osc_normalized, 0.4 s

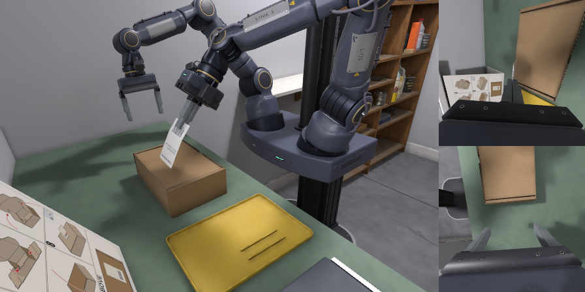R 542 -191 952, 0 20 -98, 100 1 0, 94. L 531 67 983, 64 0 -77, -77 -1 -64, 0. Base. Camera 768 624 1205, -47 -77 -43, -83 55 -6

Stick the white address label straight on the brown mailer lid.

[0.000, -0.002, -0.001, 0.000, 0.000, 0.000, -0.71, 0.004, -0.418, -0.074, 0.005, 0.003, 0.002, 1.00, 0.000, 0.000, 0.000]
